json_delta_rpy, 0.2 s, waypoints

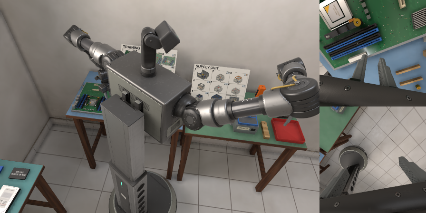R 400 -490 1321, 0 0 -100, 0 -100 0, 110. L 174 526 924, 0 0 -100, 100 -2 0, 25. Base. Camera -523 -547 2129, 53 44 -73, 67 -74 4

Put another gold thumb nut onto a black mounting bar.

{"right": {"position": {"x": 0.1, "y": 0.1, "z": 0.0}}, "left": {"position": {"x": 21.2, "y": -29.9, "z": -5.1}, "rotation": {"roll": 0.0, "pitch": 0.0, "yaw": 20.5}}, "base": {"forward": 0.0, "left": 0.1, "turn_left": 0.0}}
